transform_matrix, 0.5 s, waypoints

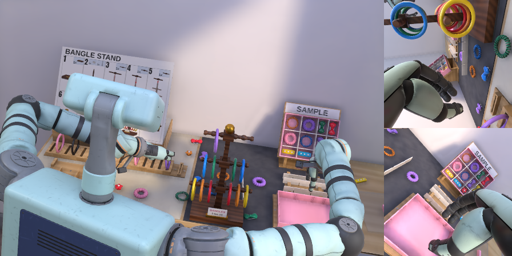R 653 -359 934, 0 0 -100, 96 28 0, 38, tips 12 14 104, 18 65 106, 3 65 105. L 634 117 856, 75 5 -66, -21 96 -17, 12, tips 13 -27 105, 18 -51 105, 4 -52 105. Base. Camera -542 -430 1801, 79 31 -53, 41 -91 9
right matrix: -0.280 0.960 0.001 0.653 0.960 0.280 -0.003 -0.359 -0.003 0.000 -1.000 0.934; gripper: 0.038; thumb: 0.012 0.014 0.104; index: 0.018 0.065 0.106; middle: 0.003 0.065 0.105
left matrix: -0.627 -0.213 0.749 0.634 -0.271 0.961 0.047 0.117 -0.730 -0.174 -0.660 0.856; gripper: 0.012; thumb: 0.013 -0.027 0.105; index: 0.018 -0.051 0.105; middle: 0.004 -0.052 0.105
base: 0.000 0.000 0.000

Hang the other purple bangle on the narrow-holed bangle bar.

right matrix: -0.280 0.960 0.000 0.654 0.960 0.280 -0.002 -0.359 -0.002 0.000 -1.000 0.934
left matrix: -0.653 -0.224 0.724 0.686 -0.279 0.959 0.045 0.142 -0.704 -0.172 -0.689 0.817
